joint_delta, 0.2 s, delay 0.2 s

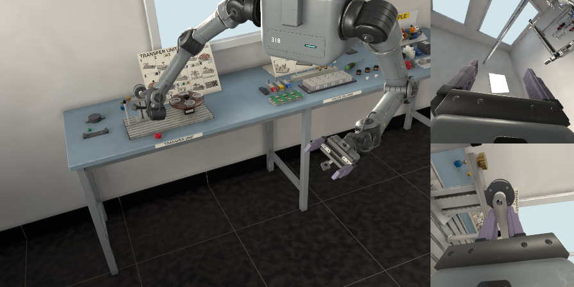R joints -10 60 -26 62 -34 -101 -103, 127 -795 996, -50 -86 0, 4 -2 100, 23. L joints -37 9 6 126 0 17 36, 423 290 1199, 96 -6 28, 18 90 -40, 94. Torso joints 617. Base. Camera 1270 688 1871, -61 -57 -55, -64 77 -9

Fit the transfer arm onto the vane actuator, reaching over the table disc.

R503507488486503519501477 L500500499500500500500500 B500500500
